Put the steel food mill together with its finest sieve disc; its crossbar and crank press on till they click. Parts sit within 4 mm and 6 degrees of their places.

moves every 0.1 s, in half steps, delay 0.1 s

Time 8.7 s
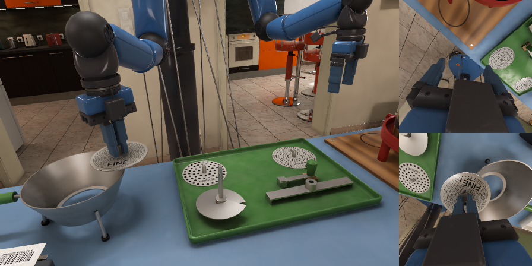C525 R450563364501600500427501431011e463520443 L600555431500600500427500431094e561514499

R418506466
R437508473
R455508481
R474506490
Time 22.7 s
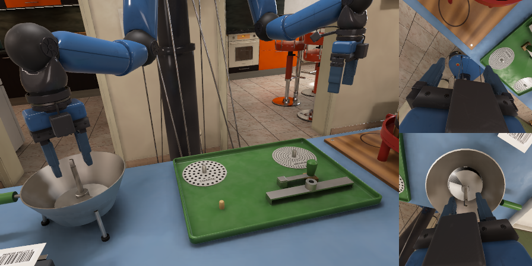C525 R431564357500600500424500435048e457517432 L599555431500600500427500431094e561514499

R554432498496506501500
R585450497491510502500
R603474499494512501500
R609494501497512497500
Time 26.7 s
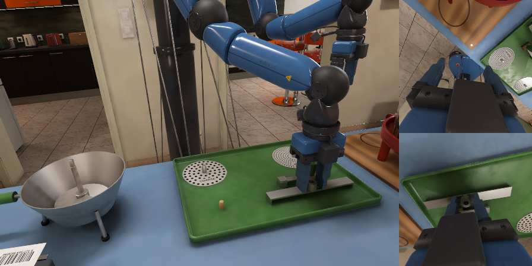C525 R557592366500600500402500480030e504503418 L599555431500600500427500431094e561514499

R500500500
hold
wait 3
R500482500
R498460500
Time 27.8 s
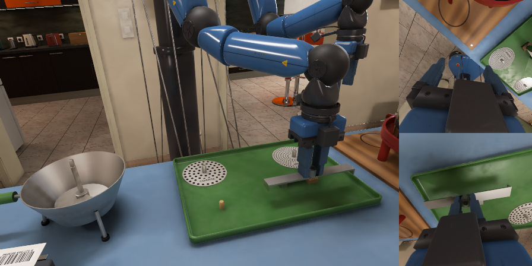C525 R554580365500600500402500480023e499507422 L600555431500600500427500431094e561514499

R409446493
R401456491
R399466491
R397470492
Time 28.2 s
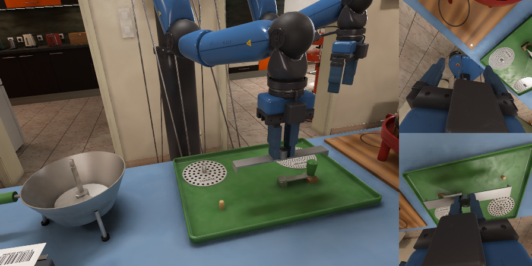C525 R535568364501600500402501480023e487514428 L599555431500600500427500431094e561514499

R395474492
R395476492
R393476491
R393478491
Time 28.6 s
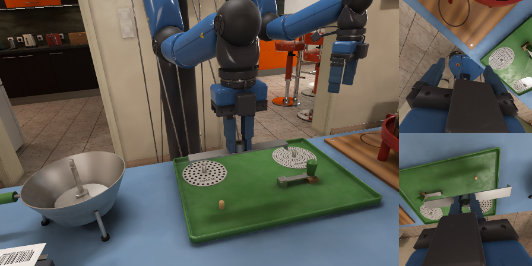C525 R512561361501600500402501480023e477517432 L600555431500600500427500431094e561514499

R393480491
R393478491
R393480493
R393482493
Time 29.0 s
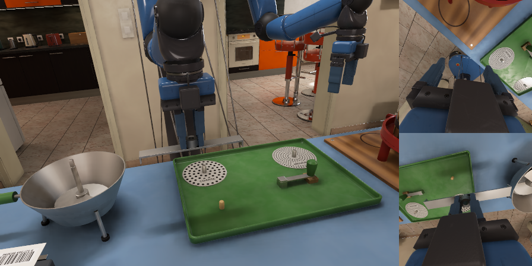C525 R489557359501600500402501480023e470518434 L599555431500600500427500431094e561514499

R393482493
R393484493
R392488495
R392492497
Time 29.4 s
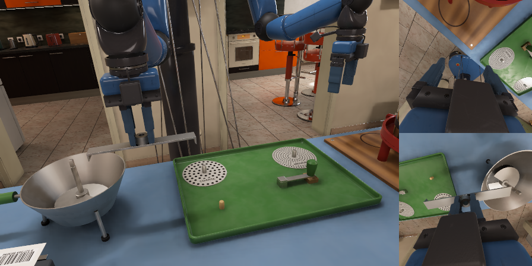C525 R465553358501600500402501480023e465518434 L599555431500600500427500431094e561514499

R393498500
R399504501
R413508502
R432510502
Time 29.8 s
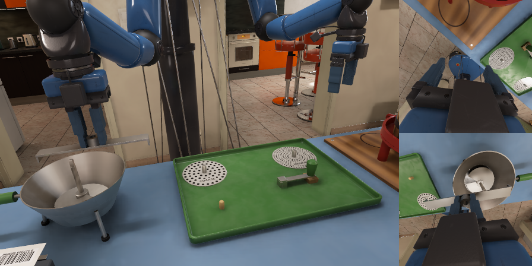C525 R442552357501600500402501480023e459518431 L599555431500600500427500431094e561514499

R452510501
R471506501
R487502501
hold
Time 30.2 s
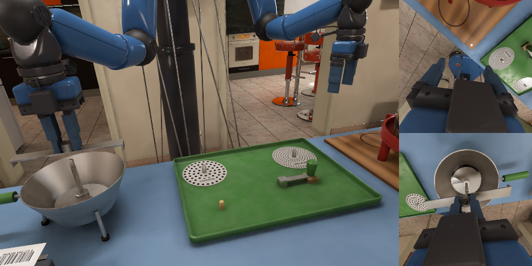C525 R431555357500600500402500480023e456517430 L599555431500600500427500431094e561514499

hold
R500510500
R498522500
R500526500
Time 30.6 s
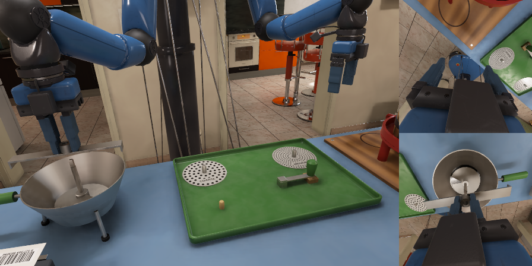C525 R431555357500600500402500480023e456517430 L600555431500600500427500431094e561514499

R500526500
R500520502
R500512502
R500506500
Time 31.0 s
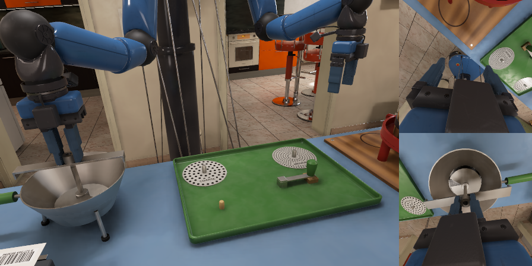C525 R431561357500600500402500480023e456517431 L599555431500600500427500431094e561514499

hold
R500498500
hold
hold
R500504502
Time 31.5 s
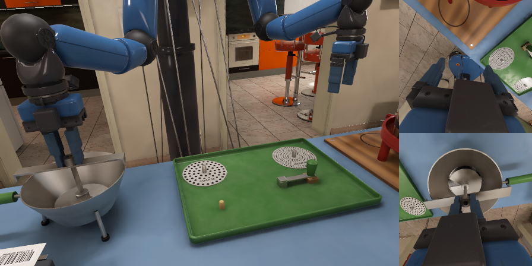C525 R431562357500600500402500480023e456517432 L599555431500600500427500431094e561514499

R500510502
R500512500
R500512500
R502512500
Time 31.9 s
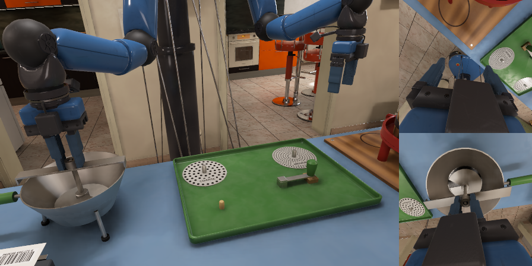C525 R431565357500600500402500480023e456517432 L599555431500600500427500431094e561514499

R502510500
R500506502
hold
hold
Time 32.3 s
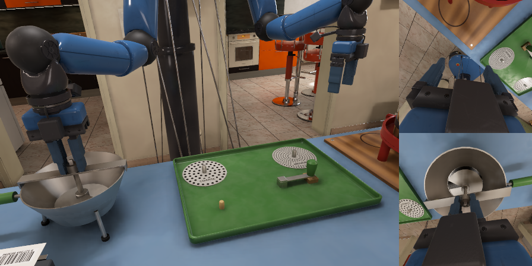C525 R431567357500600500402500480023e457518432 L599555431500600500427500431094e561514499

R500498500
hold
R500506500
R500514500
R500516500
R500516500
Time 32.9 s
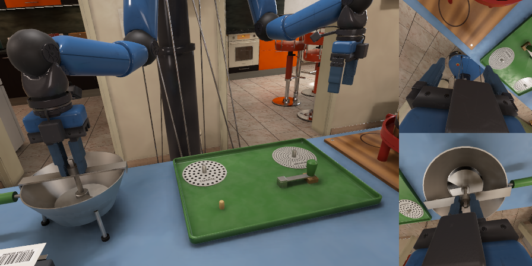C525 R431568357500600500402500480023e457518432 L599555431500600500427500431094e561514499

R500522500
R500526500
R500528502
hold
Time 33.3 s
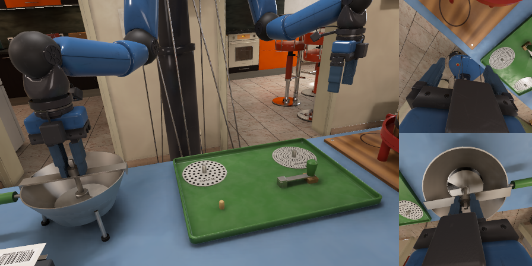C525 R431569357500600499402500480023e456517432 L600555432500600500427500431094e561514499

R500520502
R500512502
R500502502
R500496502
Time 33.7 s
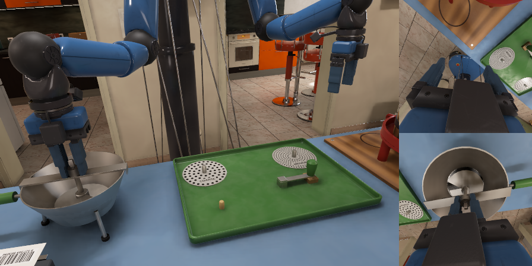C525 R431569357500600499402500480023e457518432 L600555432500600500427500431094e561514499

R500494502
hold
hold
R500498502500500500500
